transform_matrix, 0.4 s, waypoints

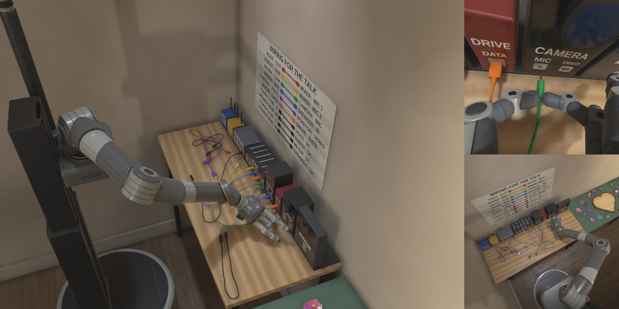R 714 -300 45, 72 -19 -67, -6 -98 21, 3, tips 0 -16 160, 30 105 173, 0 11 161, -30 92 177. Base. Camera 155 -1349 1382, 26 72 -64, 94 -35 -1
matrix: 0.694 -0.061 0.717 0.714 0.107 -0.976 -0.187 -0.300 0.712 0.207 -0.671 0.045; gripper: 0.003; thumb: 0.000 -0.016 0.160; index: 0.030 0.105 0.173; middle: 0.000 0.011 0.161; ring: -0.030 0.092 0.177
base: 0.000 0.000 0.000

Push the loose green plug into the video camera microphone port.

matrix: 0.685 0.008 0.729 0.725 0.156 -0.978 -0.137 -0.302 0.712 0.208 -0.671 0.043; gripper: 0.000; thumb: 0.000 -0.006 0.153; index: 0.030 0.104 0.172; middle: 0.000 -0.003 0.153; ring: -0.030 0.093 0.177
